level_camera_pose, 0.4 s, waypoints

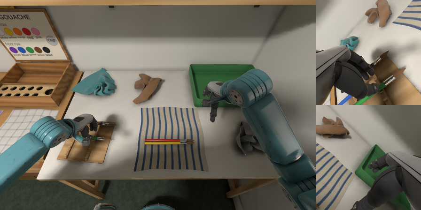R 189 440 347, 0 100 0, 0 0 100, 96, tips 15 -12 123, 21 106 124, 4 106 125. L -276 574 306, 0 100 0, -8 0 -100, 20, tips 15 -30 124, 21 -64 125, 4 -64 125. Base. Head 0 52. Camera 651, 0 78 62, 100 0 0
R547610337500600500500500600096t500500500i500500500m500500500 L431643326500600500492500400020t500500500i500500500m500500500 B500500500 E500500

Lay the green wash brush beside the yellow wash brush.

L418646327500600500492500400020t500499500i500501500m500501500
